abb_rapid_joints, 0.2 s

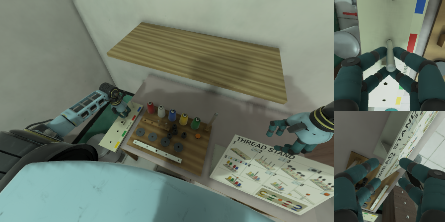R joints 79 82 -74 130 -88 95 23, 361 -300 334, -1 0 -100, -91 -41 1, 29, tips 19 -23 131, 19 23 131, -19 23 131, -19 -23 131. L joints 2 50 -15 93 -130 82 -78, 402 398 73, 0 -2 -100, 1 -100 2, 5, tips 19 11 131, 19 -10 131, -19 -6 130, -19 6 130. Torso joints 845. Base. Head 18 58. Camera 118 21 730, 50 16 -85, 31 -95 0
T_ROB_R: MoveAbsJ [79.2,82.2,-74.1,130.0,-87.8,95.2,23.4], vmax, fine, tool0;
T_ROB_R: g_MoveTo 29.5;
T_ROB_R: Set_thumb [18.6,-23.1,131.1];
T_ROB_R: Set_index [18.6,22.5,130.8];
T_ROB_R: Set_middle [-18.6,23.0,131.1];
T_ROB_R: Set_ring [-18.6,-22.6,130.9];
T_ROB_L: MoveAbsJ [1.6,50.5,-14.9,93.1,-129.6,81.7,-77.8], vmax, fine, tool0;
T_ROB_L: g_MoveTo 5.1;
T_ROB_L: Set_thumb [18.6,11.4,130.9];
T_ROB_L: Set_index [18.6,-9.9,131.1];
T_ROB_L: Set_middle [-18.6,-6.1,130.1];
T_ROB_L: Set_ring [-18.6,5.6,130.2];
Set_torso [844.6];
Set_base [0.0,0.0,0.0];
Set_head [17.9,57.9];

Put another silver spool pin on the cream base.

T_ROB_R: g_MoveTo 29.8;
T_ROB_R: Set_thumb [18.6,-22.9,131.0];
T_ROB_R: Set_index [18.6,22.9,130.9];
T_ROB_R: Set_middle [-18.6,23.0,130.7];
T_ROB_R: Set_ring [-18.6,-22.3,130.7];
T_ROB_L: MoveAbsJ [1.7,50.2,-15.2,92.6,-129.8,81.2,-77.9], vmax, fine, tool0;
T_ROB_L: g_MoveTo 0.0;
T_ROB_L: Set_thumb [18.6,6.1,129.0];
T_ROB_L: Set_index [18.6,0.5,126.6];
T_ROB_L: Set_middle [-18.6,1.9,126.3];
T_ROB_L: Set_ring [-18.6,-2.3,126.3];
Set_head [17.8,57.9];
